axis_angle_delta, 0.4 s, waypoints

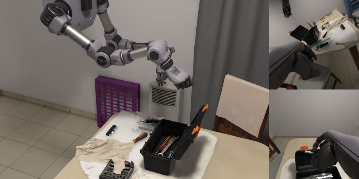R 761 -186 389, 17 41 -90, 92 -40 -1, 0, tips 15 38 108, 21 52 110, 5 44 65, -12 42 57, -28 40 52. L 468 237 139, 11 -19 -98, -46 86 -22, 31, tips 15 -24 124, 23 -70 125, 5 -69 125, -11 -40 66, -27 -38 60. Base. Camera 1169 -1599 1168, -38 79 -48, 90 43 0

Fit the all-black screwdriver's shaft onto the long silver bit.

right position: 0.1 -0.5 0.1; rotation: -0.99 -0.11 0.06 0.2; gripper: 0.1; thumb: 0.1 0.4 -0.2; index: 0.0 -0.5 -0.3; middle: 0.0 0.0 0.0; ring: 0.0 0.0 0.0; little: 0.0 0.0 0.0
left position: 0.1 -0.6 -0.1; rotation: -1.00 -0.09 -0.02 0.2; gripper: 3.1; thumb: 0.0 0.0 0.0; index: 0.0 0.0 0.0; middle: 0.0 0.1 0.0; ring: 0.0 0.0 -0.1; little: 0.0 0.0 0.0
base: 0.4 -8.7 -8.8
